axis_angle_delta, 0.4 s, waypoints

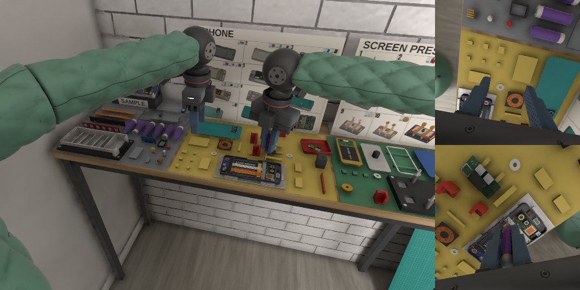R 740 350 75, 0 1 -100, -45 -89 0, 13. L 757 549 97, 0 0 -100, 100 3 0, 51. Camera 190 362 488, 77 17 -62, 24 -97 3

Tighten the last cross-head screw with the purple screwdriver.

right position: 0.0 0.0 0.0; rotation: 0.00 0.00 1.00 48.6; gripper: 0.0
left position: 0.0 0.0 0.1; rotation: -0.05 -0.33 -0.94 0.1
